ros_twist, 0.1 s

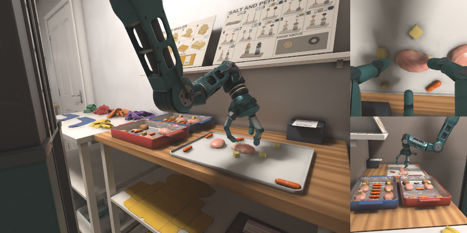R 491 47 61, 22 3 -97, 14 99 6, 73, tips 0 -45 152, 39 23 152, -39 22 152. Base. Camera -15 -389 270, 45 87 -19, 88 -46 -5

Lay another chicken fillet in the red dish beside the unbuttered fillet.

twist: {linear: {x: -0.011, y: 0.006, z: -0.051}, angular: {x: 0.02, y: 0.15, z: -0.09}}
gripper: {position: 0.076}
thumb: {thumb_x: 0.000, thumb_y: -0.013, thumb_z: 0.000}
index: {index_x: 0.000, index_y: 0.000, index_z: 0.000}
middle: {middle_x: -0.008, middle_y: 0.011, middle_z: 0.000}
cmd_vel: {linear: {x: 0.000, y: 0.000}, angular: {z: 0.00}}
